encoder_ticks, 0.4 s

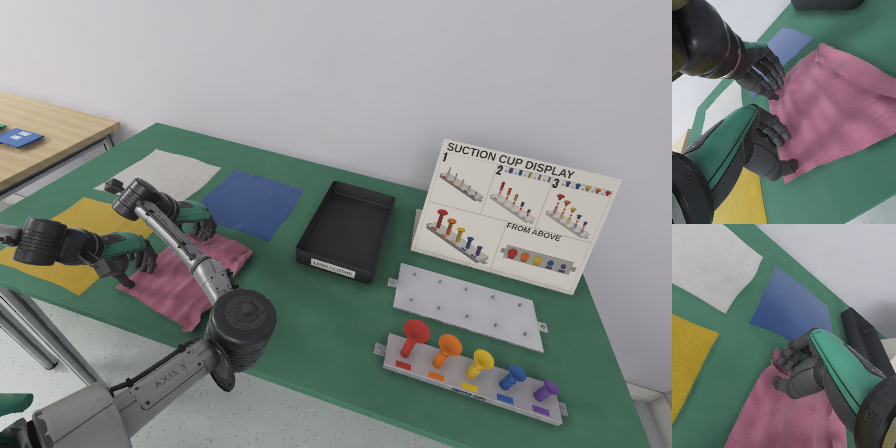R joints 84 45 -68 98 40 -90 76, 629 -219 16, 2 0 -100, 87 -50 2, 16, tips 15 29 125, 21 61 126, 4 60 126, -13 58 122, -28 62 109. L joints 121 6 -110 98 65 -56 79, 504 -145 16, 4 -1 -100, -90 44 -4, 28, tips 14 -18 125, 21 -63 125, 4 -60 125, -12 -61 122, -28 -63 109. Torso joints 161. Base. Camera 36 -489 619, 74 -10 -67, -4 -99 11
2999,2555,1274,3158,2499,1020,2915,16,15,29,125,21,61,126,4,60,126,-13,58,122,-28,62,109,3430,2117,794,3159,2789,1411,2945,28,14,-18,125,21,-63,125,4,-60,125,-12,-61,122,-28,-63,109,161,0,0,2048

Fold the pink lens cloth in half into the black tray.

2993,2556,1271,3164,2496,1018,2920,2,15,40,125,21,61,126,4,51,126,-13,49,122,-28,54,109,3422,2110,791,3141,2784,1418,2940,10,15,-23,124,21,-55,125,4,-52,125,-12,-53,122,-28,-56,109,160,0,0,2048
